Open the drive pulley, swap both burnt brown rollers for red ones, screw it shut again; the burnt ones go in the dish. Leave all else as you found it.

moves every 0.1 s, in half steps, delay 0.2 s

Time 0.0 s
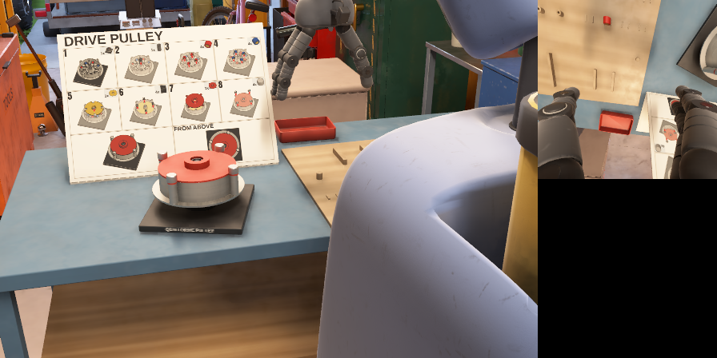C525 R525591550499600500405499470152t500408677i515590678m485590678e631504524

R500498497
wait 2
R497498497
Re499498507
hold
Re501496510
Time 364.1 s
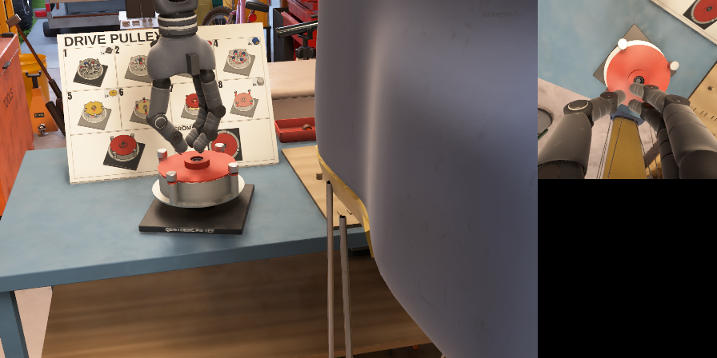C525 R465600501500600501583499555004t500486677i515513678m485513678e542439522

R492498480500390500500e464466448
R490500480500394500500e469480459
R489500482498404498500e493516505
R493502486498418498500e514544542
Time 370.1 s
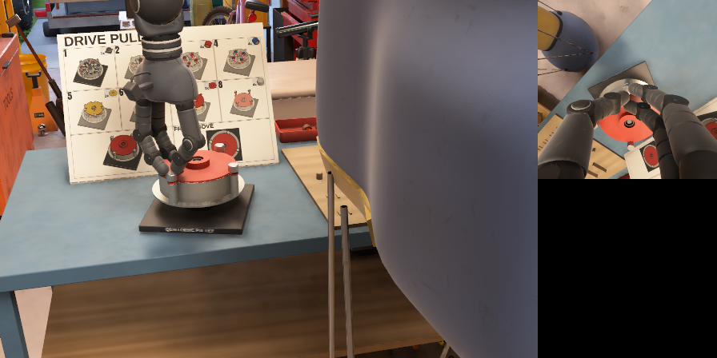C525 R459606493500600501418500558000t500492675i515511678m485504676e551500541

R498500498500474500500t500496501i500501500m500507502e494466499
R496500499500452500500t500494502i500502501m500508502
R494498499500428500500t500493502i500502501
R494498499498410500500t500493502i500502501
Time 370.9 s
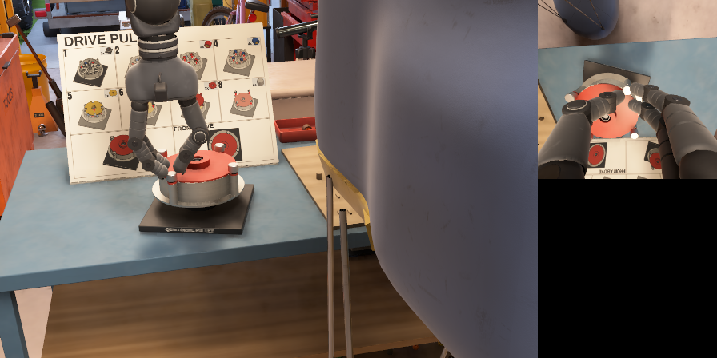C525 R458607494500600500400500492006t500484677i515513678m485512678e549490540

R495496493500398500500
R496496491498398500500
R498500491498398498500t500501500
R498498491500398500500e483458484
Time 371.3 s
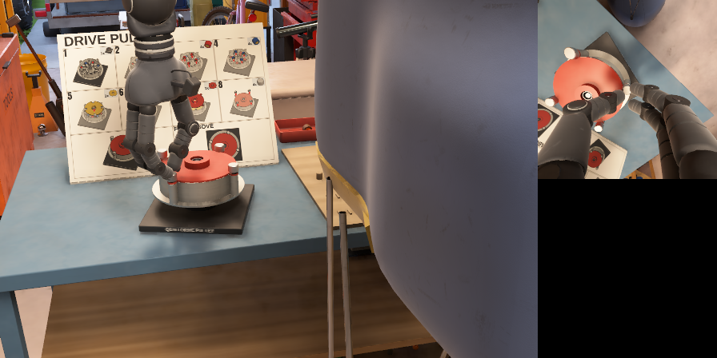C525 R456606492500600501440501420005t500485677i515513678m485512678e545481537

R498498489500398500500e485456485
R500496490498398500500e487458485
R504498491498396500500e491458486
R506498493498394500500e491452484
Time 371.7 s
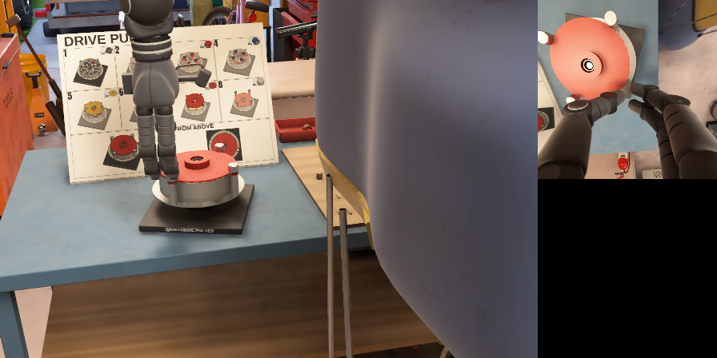C525 R456607491501600501511501401005t500485677i515513678m485512678e541472534

R506498493500392500500
R507498495500392500500
R507498495498394500500
R509498496498394500500e487452475
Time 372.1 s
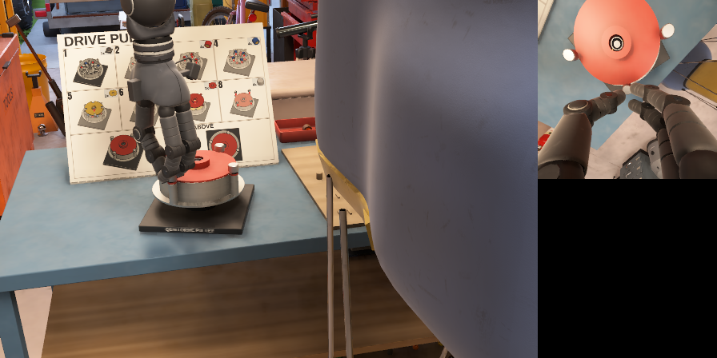C525 R457607490500600501578500438005t500486677i515513678m485512678e538462529

R509498498498394500500
R508496500500394500500
R506496501500394500500
R505498503498392500500e484456468
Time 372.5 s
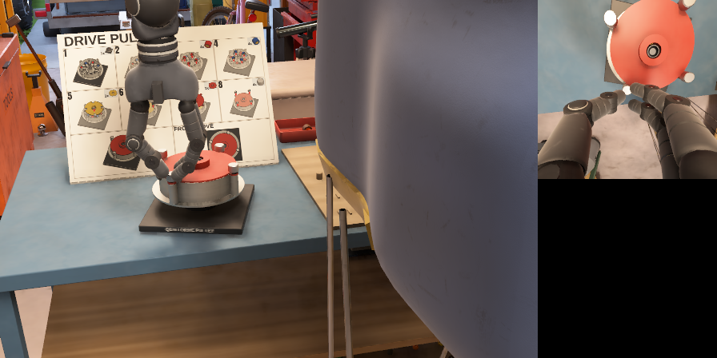C525 R458607489500600500600500501005t500486677i515513678m485512678e535452524

R505498503498392500500
R505496505498394500500
R505496505500394500500
R503498507500394500500e476464456
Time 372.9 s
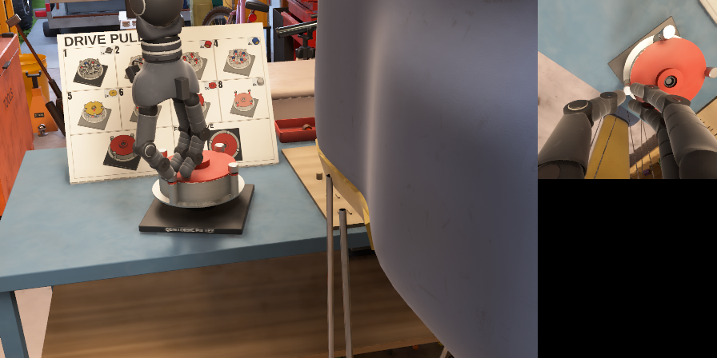C525 R459607490500600500569500572005t500486677i515513678m485512678e531442516

R501500506498394500500
R499500506498402500500e483482472
R497500504500412500500e496502497
R499500504500426500500e504512511
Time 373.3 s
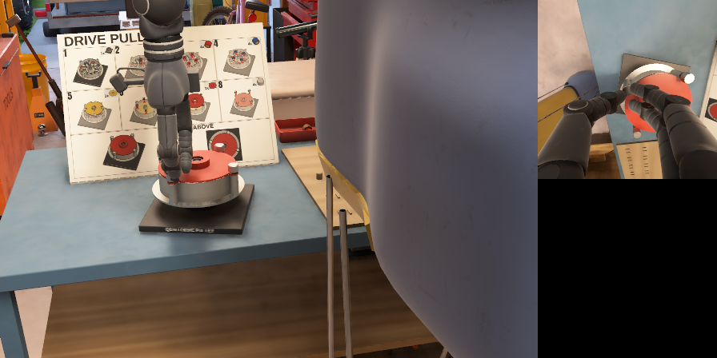C525 R460607491500600500489500599005t500485677i515513678m485512678e526434507

R502500502500458500500
Rt500501499
R500498498
hold
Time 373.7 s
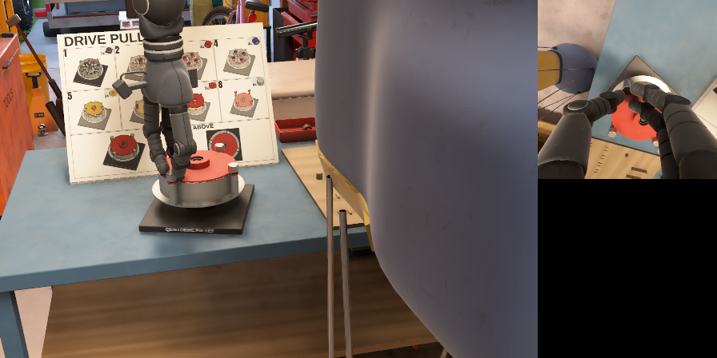C525 R460607492500600500449500586005t500485677i515513678m485512678e526434507

Rm500495500
R500498498500502500500t500500501e509514518
R500498498500508500500m500495500e514526531
R500500498500520500500t500503499i500497499m500499499e522538543
R501500494500538500500t500505497i500496498m500499498e531554557
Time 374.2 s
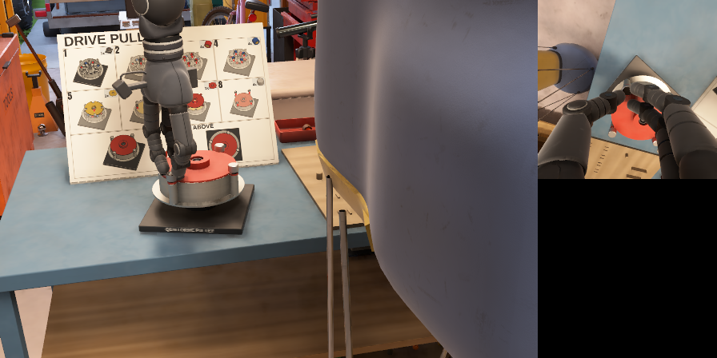C525 R460607492500600501449499586004t500485676i515513678m485510678e526434508

R503500495500558500500t500506498i500495499m500498499e535558560
R504500493502572500500
R502500490502582500500
R500500490502592500500t500503499
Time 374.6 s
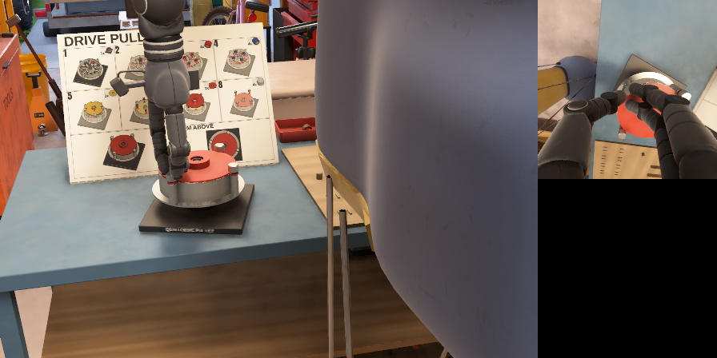C525 R460607492500600500474500596000t500488676i515511677m485507677e533443518

R498500489500600500500i500497499
R498502489500604500500t500502499m500499499
R498502489502604498500t500503499i500495498m500498499
R496502489502604498500
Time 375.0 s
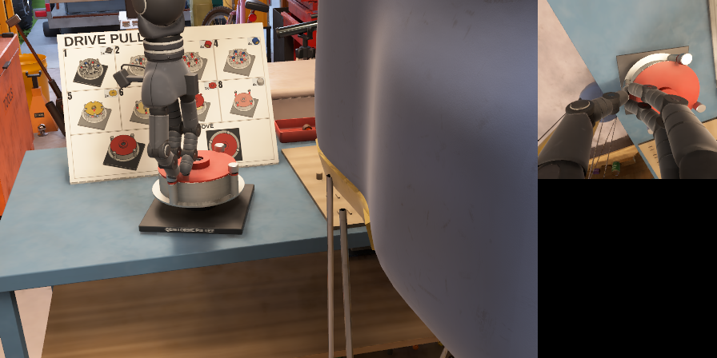C525 R460606491500600500538500593000t500491675i515510678m485506677e537452526

R494502491502604500500t500504498i500495498m500497499e510548520
R494502491500606500500t500505498i500494498e512550521
R493502493500606500500i500493498m500497499e509552518
R493502493500604500500t500506497i500493497m500496498e507552516
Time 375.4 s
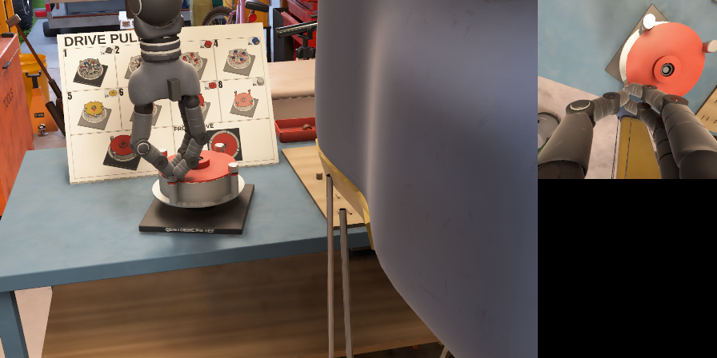C525 R459606490500600501591500541000t500491675i515510678m485505676e540462531

R493502494502604500500t500507497i500492497
R493502496502604500500m500496498
R493502496500600500500t500508496i500491496m500495498e503534507
R494502499500594500500t500509496i500490496e503522505
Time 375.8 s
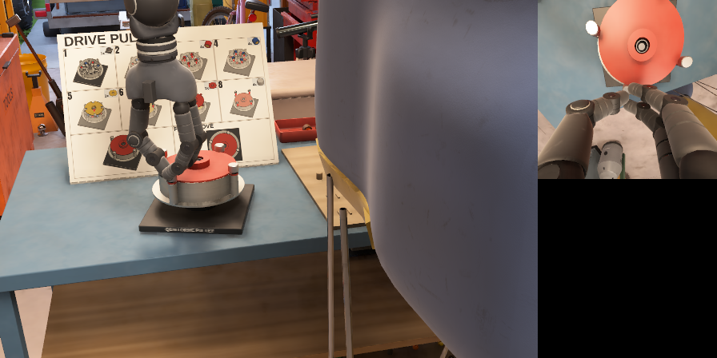C525 R458606490500600501594500466000t500491675i515510678m485504676e542472534

R494502499502590500500
R494502499502594500500
R496502501500602502500
R497502504500604502500e516544513
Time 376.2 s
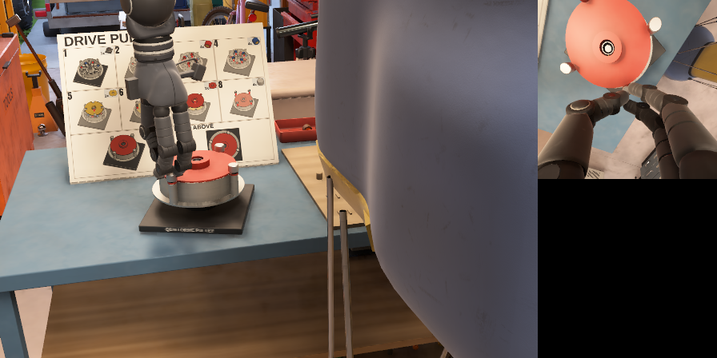C525 R456607490501600501550500413000t500491675i515510678m485503676e543478535

R497502504502604500500
R500502502502604500500
R500502502502602500500
R502502502502600500500e513538507
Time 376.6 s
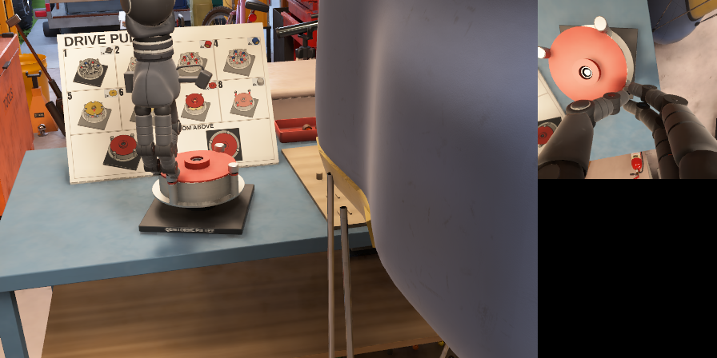C525 R456606492501600500478500402000t500491675i515510678m485503676e545486538

R504502503502600500500
R504502501502600502500
R506502501502598500500
R506502499502594500500e507504504
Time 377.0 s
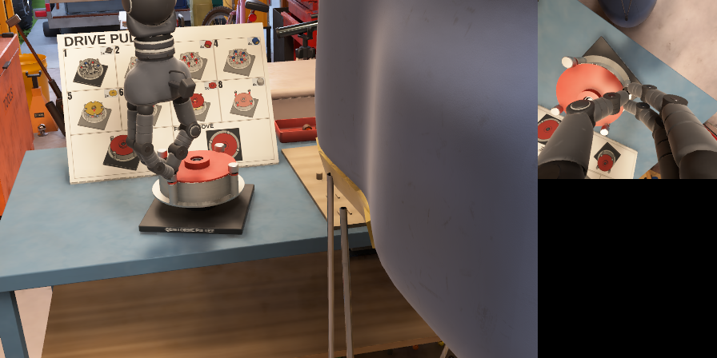C525 R457606493501600500423501436000t500491675i515510678m485503676e548494539

R504502499502590500500e502482500
R505502497502592500500
R507502495502598500500e509526504
R505502495500578500500m500495498
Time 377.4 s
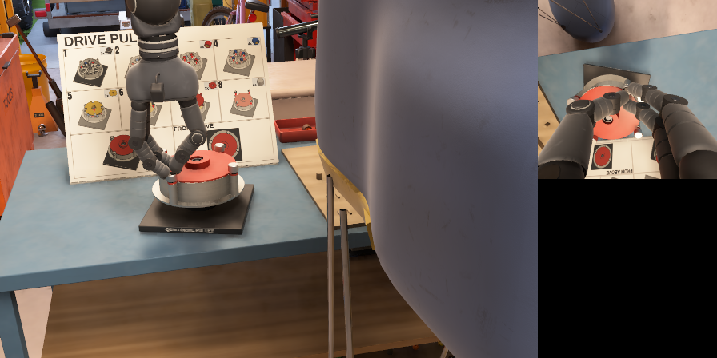C525 R458606493500600500400500508000t500491675i515510678m485503676e550496540

R503502496500538500500
Rt500509496
hold
hold
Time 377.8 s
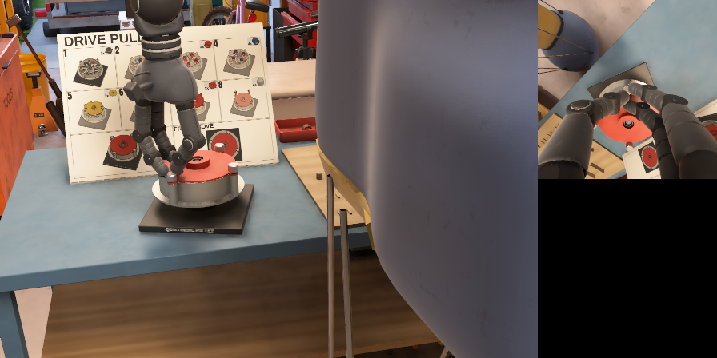C525 R459606493500600500418500557000t500491675i515510678m485503676e551500541

Rt500508496i500491496m500497498e498486500
R500500498500494498500t500502499i500495498m500502500e490468500
R498498498500474498500t500496501i500501500m500507502
R496498499500452500500t500494502i500502500m500509502
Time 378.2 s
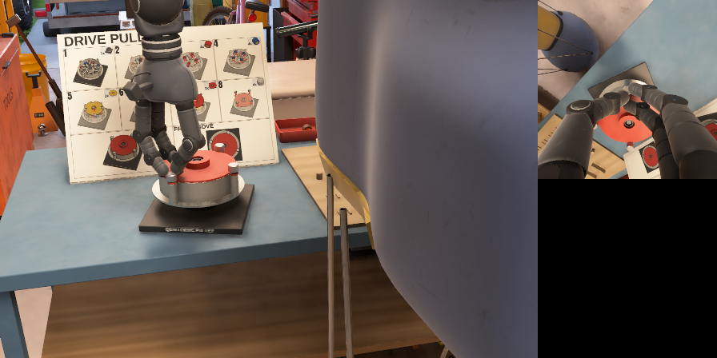C525 R459606493500600500418500557000t500492675i515510678m485504676e551499541

R494498499500428500500i500503500
R495498497500410500500
R493498496500402500500i500501500e489466494
R493498496500400500500e489460494
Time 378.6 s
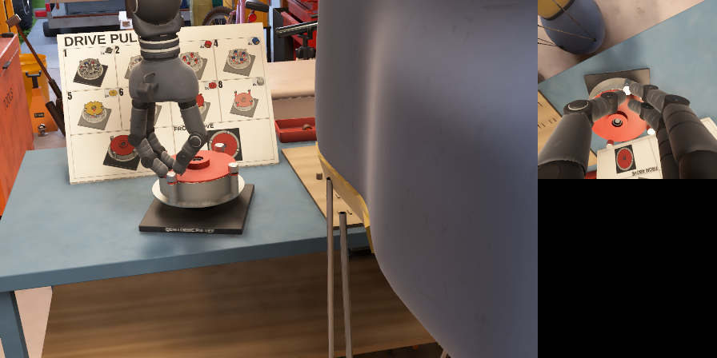C525 R458606493500600500402500519003t500486676i515513678m485512678e550494540

R493498494498398500500e484462489
R493496494498398500500
R495500493498398500500
R495496493500398500500e484460487
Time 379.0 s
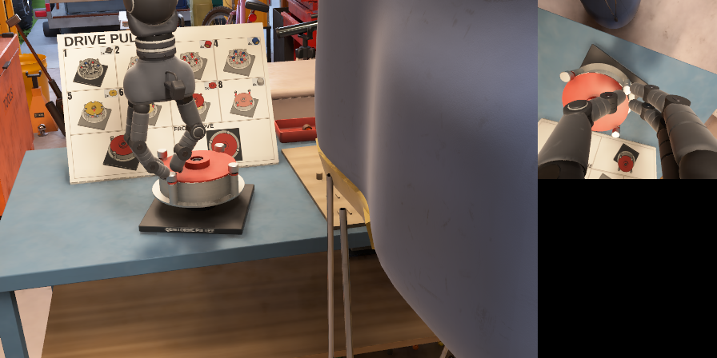C525 R457607493500600500415500448005t500486677i515513678m485513678e547485538

R498498491500398500500
R498496489500398500500
R500498490498398500500e485462485
R502498490498396500500e485456483
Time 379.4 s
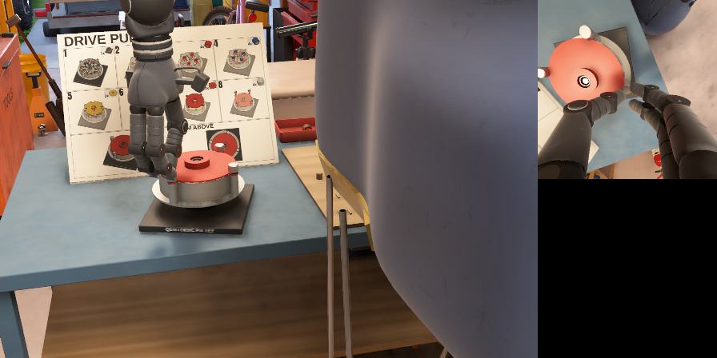C525 R456607492500600501474501404005t500486677i515513678m485513678e543477536

R504498493498396500500e487456483
R506498493500394500500e489458484
R506496493500394500500e487456481
R507498493498394500500e488454479
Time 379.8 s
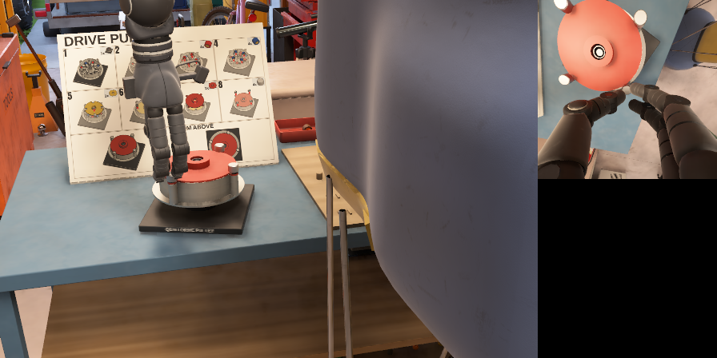C525 R456607490500600500548500412005t500486677i515513678m485513678e540467532

R507496495498394500500
R507498495498392500500
R509498498500392500500
R508496500500394500500e486452471
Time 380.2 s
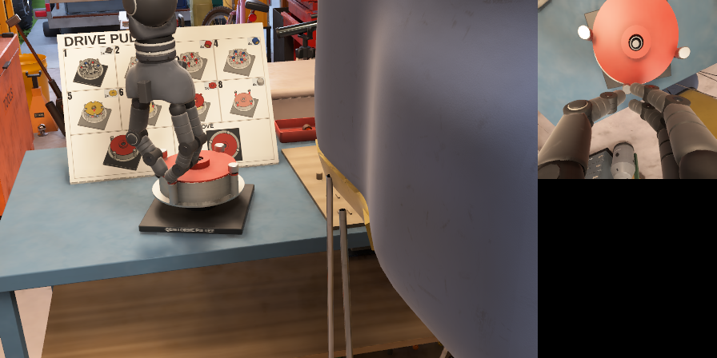C525 R458607489500600500596500472005t500486677i515513678m485513678e537457527

R508496502498394500500e484452468
R507498504498394500500e484456468
R505498505498394500500
R505498505498394500500
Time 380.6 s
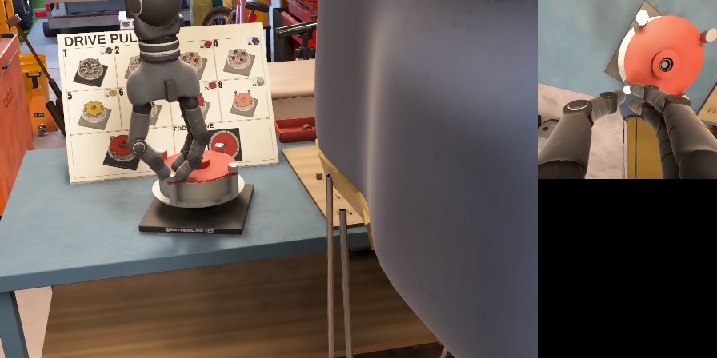C525 R459607489500600501587499549005t500486677i515513678m485513678e533447520

R503496505500394500500
R503498507500394500500e476462456
R501498504498394500500
R499498504498402500500e485482473
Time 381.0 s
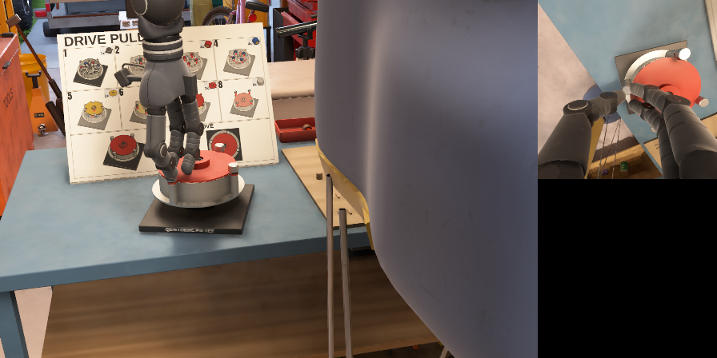C525 R460607491500600501527499596005t500486677i515513678m485513678e529438512

R497500504500412500500e496502497
R499500504500426500500e504512511
R500500502500458500500
R502498500500486500500
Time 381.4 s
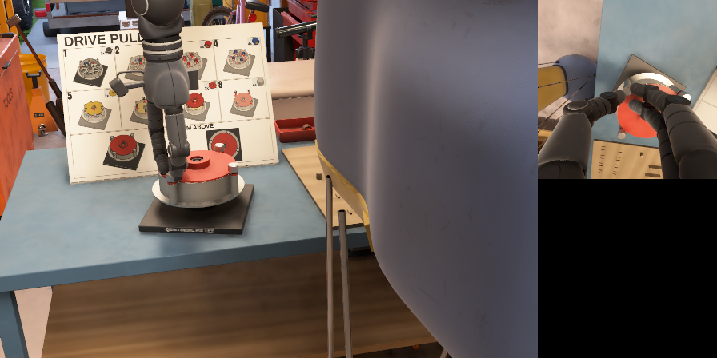C525 R459607492500600501459499591005t500486677i515513678m485513678e525433506

hold
hold
hold
R500500498500502500500i500499500m500498500e505514515
R500500498500506500500i500495500m500495500e513522527
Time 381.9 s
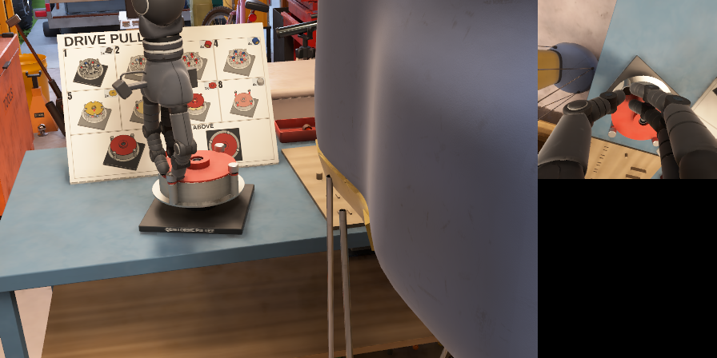C525 R460607492500600501448500586005t500485677i515513678m485513678e526433506

R502500498500518500500e522534541
R503500496500534500500t500501500i500499500m500498500e530550555
R503500495500554500500t500506497i500497498m500498498e534560562
R504500491500570500500
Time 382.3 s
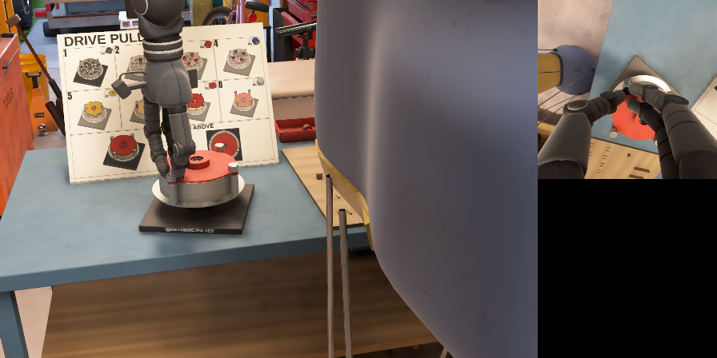C525 R460607492500600500454500589003t500485677i515511678m485509678e528437511

R504500491502580500500t500506498i500497499m500498499
R500500490502590500500i500497499
R500500488502600498500
R500502490500604498500t500502500i500496499m500499500
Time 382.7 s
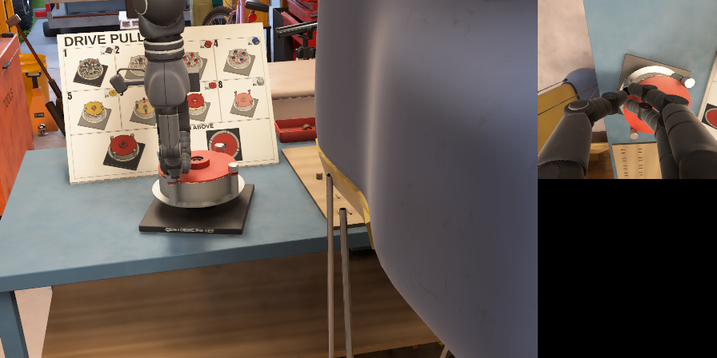C525 R460607492500600500492500600000t500489675i515510677m485507676e535447522

R498502489500604500500t500503499m500498499
R496502489502604500500i500495498
R496502491502604500500t500504498i500494498m500497499e508552520
R496502491502604500500t500505498e509548518
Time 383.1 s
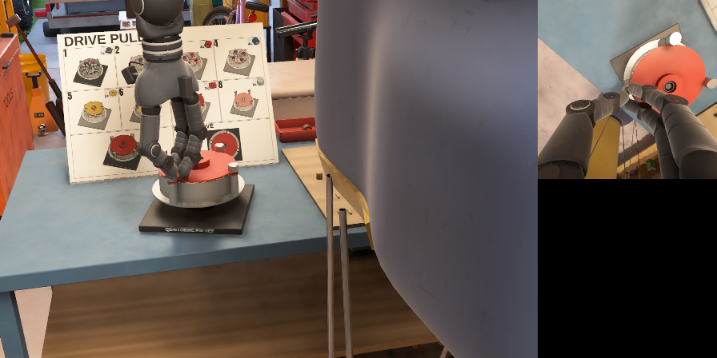C525 R460607490500600500560500580000t500491675i515510678m485507677e539457528

R493502493500604500500i500493498m500497499e511548518
R493502493500606500500t500507497i500493497m500497499
R493502494500606500500i500492497m500496499
R493502496500604500500t500508496i500491496m500496498
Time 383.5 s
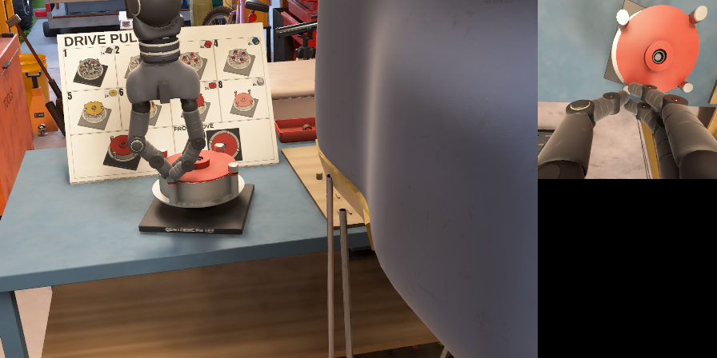C525 R458607490500600501600500508000t500491675i515510678m485505676e541466532

R493502496500600500500t500509496m500496498e503532507
R494502499500596500500i500490496m500496498e500520502
R494502499502592500500
R496502501502594500500
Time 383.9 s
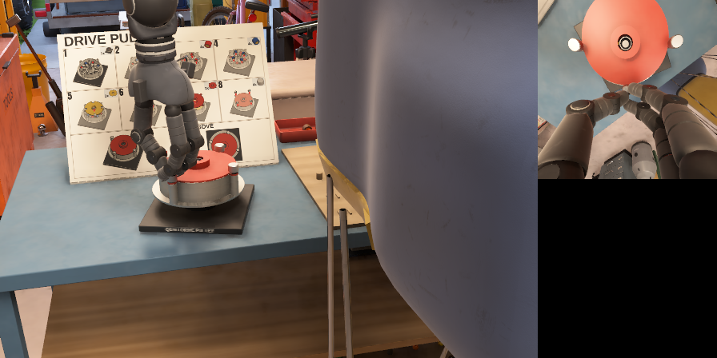C525 R457607490500600500578500437000t500491675i515510678m485504676e543475535

R496502501500600500500
R498502502500604502500
R499502504502604502500e514540511
R499502504502604500500
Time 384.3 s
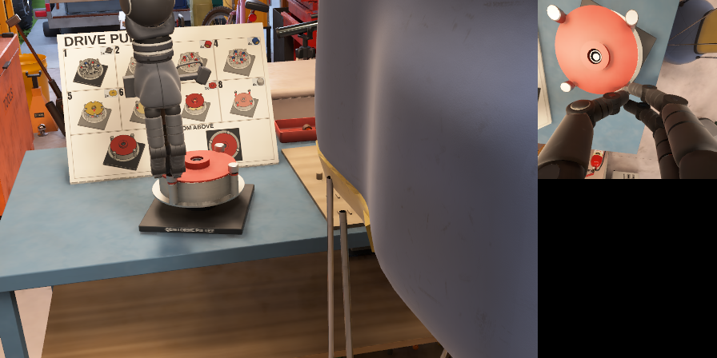C525 R456607491501600501519500402000t500491675i515510678m485504676e544482537

R502502502500602500500
R502502502500600500500
R504502501502600500500
R504502501502600500500e511534504
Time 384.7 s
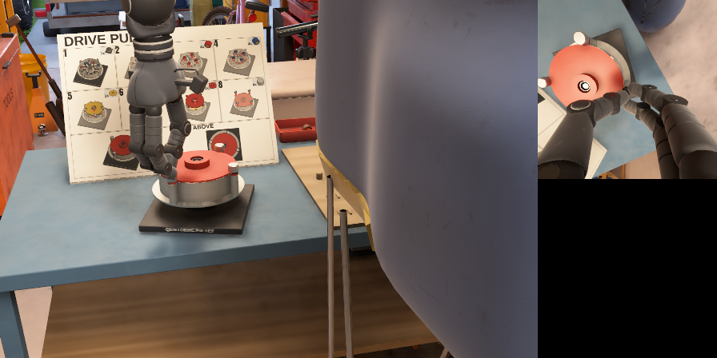C525 R456607492500600500447500415000t500491675i515510678m485504676e547490539

R506502499502598500500
R506502499502594500500e509526506
R507502497502590500500e502494502
R507502497500592500500e500492502
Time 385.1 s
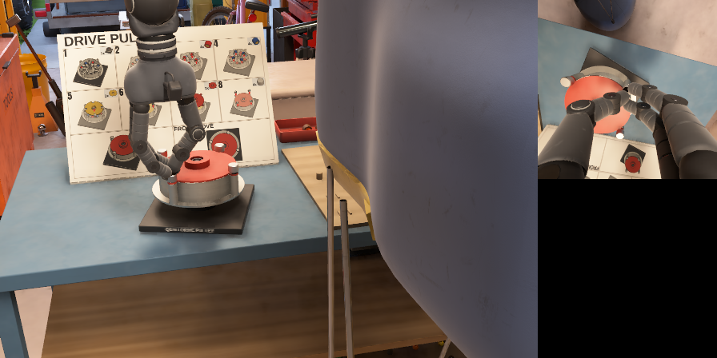C525 R457607493500600500407500464000t500492675i515510678m485504676e549497540

R505502497500596500500
R505502495502584500500
R503502496502548500500
hold
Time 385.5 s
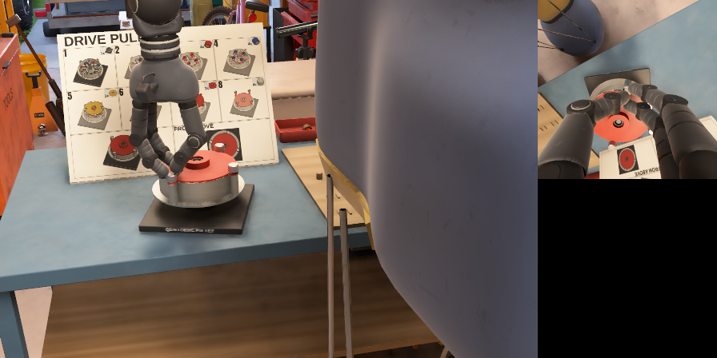C525 R459607493500600500408500539000t500492675i515510678m485504676e551498541

R500502498
hold
Rt500508496i500491496e498492500
R500500498500496498500t500503498i500494497m500501500e496480497
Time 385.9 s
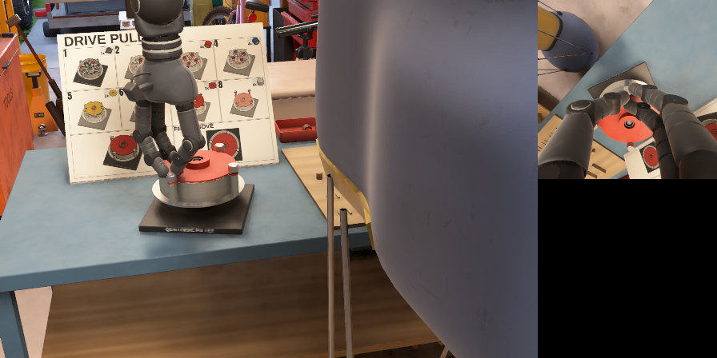C525 R459607493500600500418500558000t500492675i515511678m485504676e551500541

R500498498500488498500t500497501i500500499m500506502e492462498
R498498500500468500500t500494502i500502500m500508502
R496498497500444500500t500494502
R494498499500420500500t500493503i500502501m500504501
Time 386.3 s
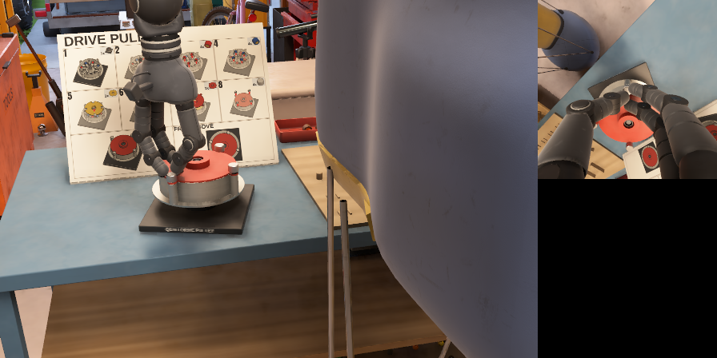C525 R459607493500600500416500555000t500491675i515511678m485506676e550496541

R493498496500406500500t500498500
R493496496500400500500
R493496496498400500500
R493498494498398500500e487462491
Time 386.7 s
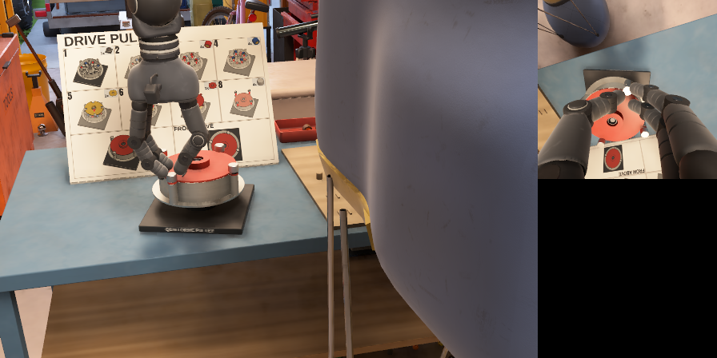C525 R458607493500600501400500504005t500485677i515513678m485512678e549490540

R493498494500398500500
R496498491500398500500
R498498491500398500500
R498498491498398500500e488458487
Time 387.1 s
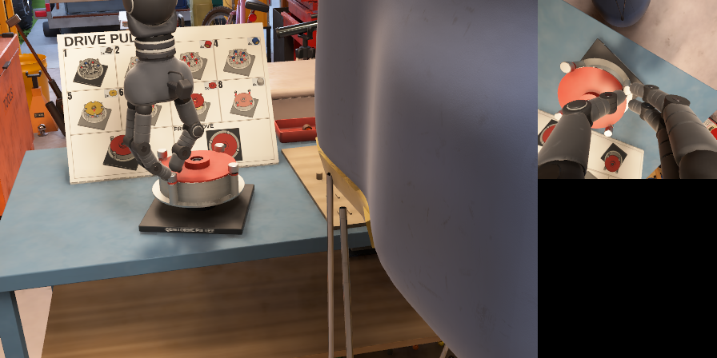C525 R456607493500600500424500435005t500485676i515513678m485512678e545482538

R500496492498398500500
R500496492500398500500
R502498490500396500500
R504498491500396500500e484456480
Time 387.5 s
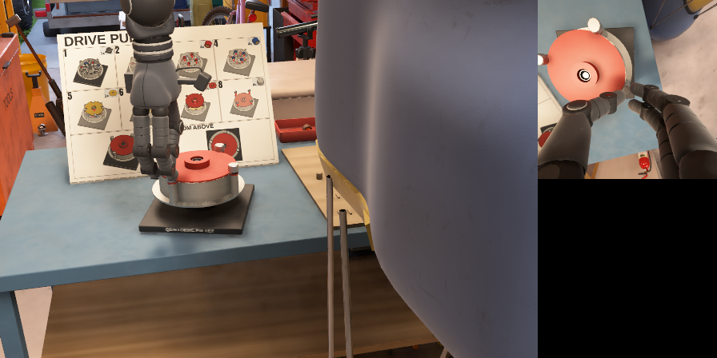C525 R456607491500600500480500402005t500485676i515513678m485512678e542474534

R506498493498394500500e484452478
R506496493498394500500e486452479
R507498493498394500500e488456479
R509498496500394500500
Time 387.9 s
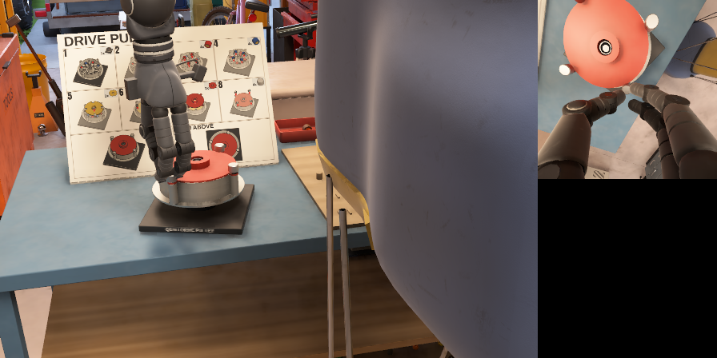C525 R457607490500600501561500421005t500485676i515513678m485512678e539464530

R507498497500392500500
R506496499498392500500
R508496500498394500500e486454471
R508496502498394500500e482452466
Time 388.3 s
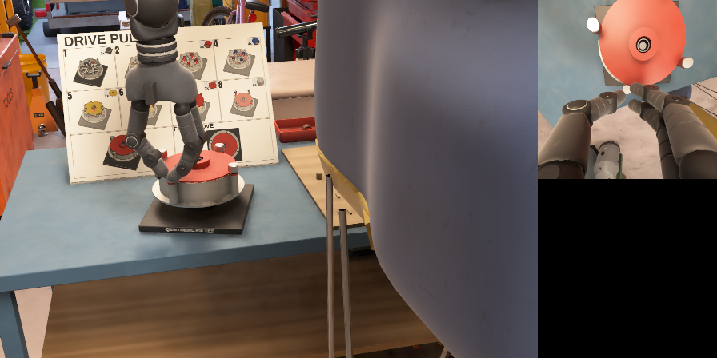C525 R458607489500600501599500488005t500485676i515513678m485512678e535454525

R506496501498394500500e482456466
R505498503498394500500
R505498505500394500500
R503498507500394500500
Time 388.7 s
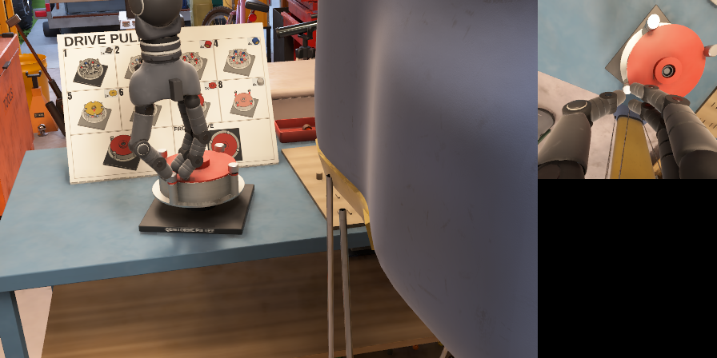C525 R459607489501600500584499554005t500485676i515513678m485512678e532443517

R501498506498392500500e476464456
R501500506498396500500
R499498506500406500500e486486477
R499498504500414500500e503508507
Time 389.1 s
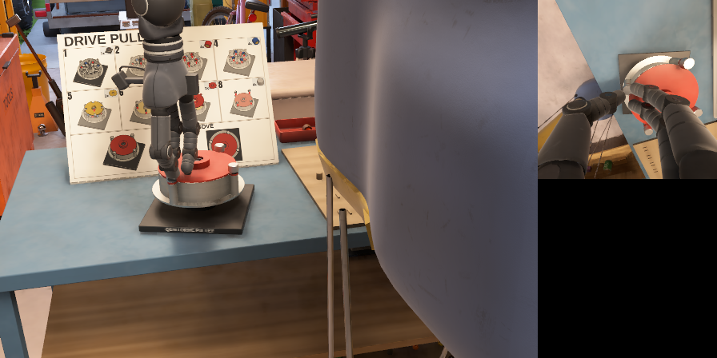C525 R460607491500600501511499599005t500485676i515513678m485512678e527435508

R500500502498434500500e507514516
R502500502498468500500
R502498500500492500500
Rt500500501
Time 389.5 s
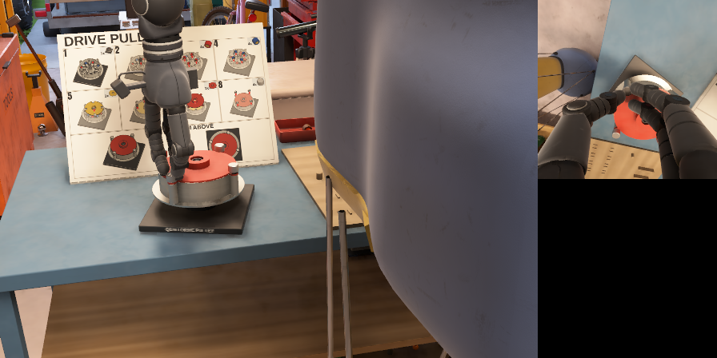C525 R460607492500600500452500587005t500485676i515513678m485512678e526434506

hold
Ri500499499
Rt500504500m500496500
R500500498500502500500t500501500i500499500m500495500e505512513
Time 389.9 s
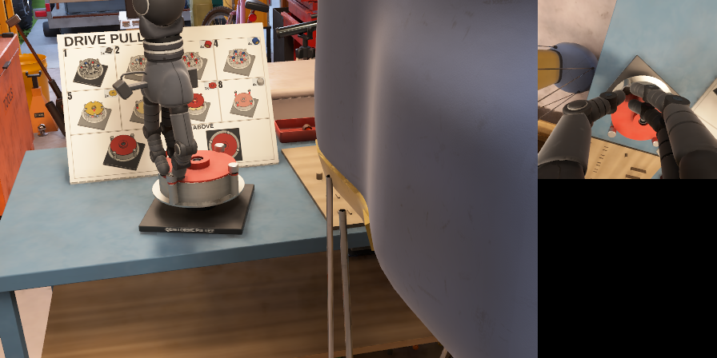C525 R460607492500600500448500586005t500485677i515513678m485512678e526433506

R500500498500506500500m500495500e511522525
R500500498500518500500t500505498i500497499m500499499e520534541
R501500494500534500500t500506497m500499498e530550555
R503500495502554500500t500507498i500496499m500499499e534560562
